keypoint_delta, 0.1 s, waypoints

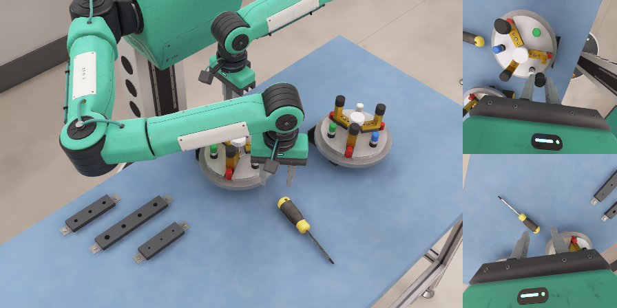R 91 918 744, 0 100 0, -100 0 7, 44. L -2 926 989, 0 100 1, -66 0 75, 21. Base. Camera 1116, 0 75 66, 100 0 0

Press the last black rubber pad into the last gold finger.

R500500501502500500502500499 L478504488512500480485499512 B500499500
